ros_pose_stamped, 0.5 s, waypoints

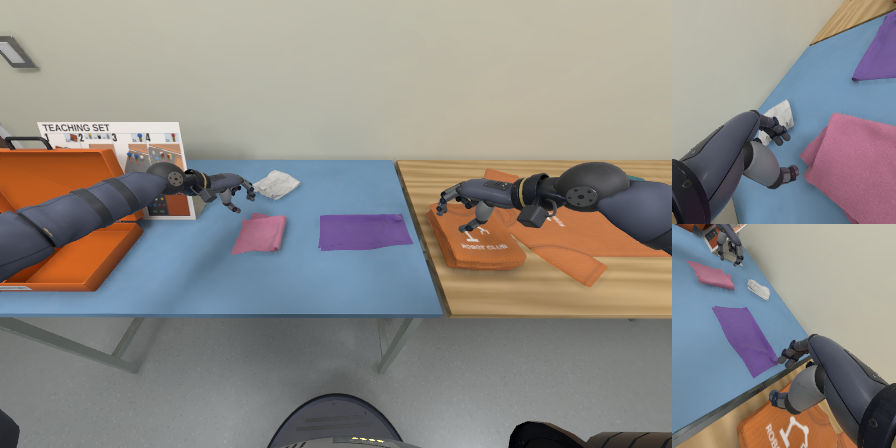R 491 -298 164, 17 12 -98, 81 54 21, 43, tips 15 18 124, 24 76 126, 6 76 126, -10 40 66, -22 39 60. L 679 257 76, 17 -13 -98, -80 56 -21, 39, tips 15 -20 125, 24 -74 126, 6 -74 126, -10 -40 66, -21 -39 59. Base. Head -3 46. Camera 131 -4 532, 70 -4 -72, -5 -100 0
right_pose: {position: {x: 0.4908, y: -0.2980, z: 0.1644}, orientation: {x: 0.469, y: 0.877, z: 0.095, w: 0.048}}
right_gripper: {position: 0.0432}
right_thumb: {thumb_x: 0.0147, thumb_y: 0.0179, thumb_z: 0.1242}
right_index: {index_x: 0.0237, index_y: 0.0762, index_z: 0.1256}
right_middle: {middle_x: 0.0065, middle_y: 0.0760, middle_z: 0.1256}
right_ring: {ring_x: -0.0103, ring_y: 0.0398, ring_z: 0.0662}
right_little: {little_x: -0.0215, little_y: 0.0394, little_z: 0.0599}
left_pose: {position: {x: 0.6794, y: 0.2568, z: 0.0756}, orientation: {x: -0.457, y: 0.883, z: -0.097, w: 0.047}}
left_gripper: {position: 0.0393}
left_thumb: {thumb_x: 0.0148, thumb_y: -0.0195, thumb_z: 0.1246}
left_index: {index_x: 0.0236, index_y: -0.0737, index_z: 0.1255}
left_middle: {middle_x: 0.0063, middle_y: -0.0740, middle_z: 0.1256}
left_ring: {ring_x: -0.0097, ring_y: -0.0400, ring_z: 0.0659}
left_little: {little_x: -0.0211, little_y: -0.0390, little_z: 0.0593}
base: {forward: 0.0000, left: 0.0000, turn_left: 0.000}
head: {pan: -0.051, tilt: 0.800}

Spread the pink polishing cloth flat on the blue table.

right_pose: {position: {x: 0.4909, y: -0.2982, z: 0.1643}, orientation: {x: 0.469, y: 0.877, z: 0.095, w: 0.048}}
right_gripper: {position: 0.0434}
right_thumb: {thumb_x: 0.0148, thumb_y: 0.0179, thumb_z: 0.1242}
right_index: {index_x: 0.0237, index_y: 0.0763, index_z: 0.1256}
right_middle: {middle_x: 0.0064, middle_y: 0.0761, middle_z: 0.1256}
right_ring: {ring_x: -0.0104, ring_y: 0.0398, ring_z: 0.0655}
right_little: {little_x: -0.0213, little_y: 0.0394, little_z: 0.0600}
left_pose: {position: {x: 0.6719, y: 0.2587, z: 0.0167}, orientation: {x: -0.585, y: 0.811, z: -0.007, w: 0.003}}
left_gripper: {position: 0.0428}
left_thumb: {thumb_x: 0.0148, thumb_y: -0.0178, thumb_z: 0.1246}
left_index: {index_x: 0.0236, index_y: -0.0756, index_z: 0.1256}
left_middle: {middle_x: 0.0064, middle_y: -0.0759, middle_z: 0.1256}
left_ring: {ring_x: -0.0097, ring_y: -0.0399, ring_z: 0.0658}
left_little: {little_x: -0.0208, little_y: -0.0390, little_z: 0.0594}
base: {forward: -0.0001, left: 0.0000, turn_left: 0.000}
